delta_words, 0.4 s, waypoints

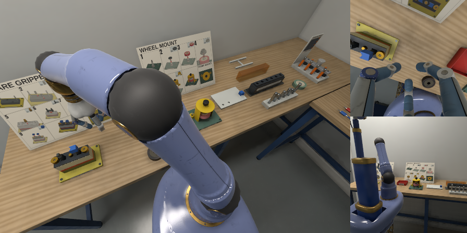R -297 485 317, 0 100 -1, 95 1 31, 35, tips 0 -26 146, 22 13 147, -22 13 146. Base. Head -14 54. Camera 666, 0 81 59, 100 0 0

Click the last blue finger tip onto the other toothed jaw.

R right 143 up 5 away 67 cw 17 tipright 1 close 1i499500500m500500500 B500500500
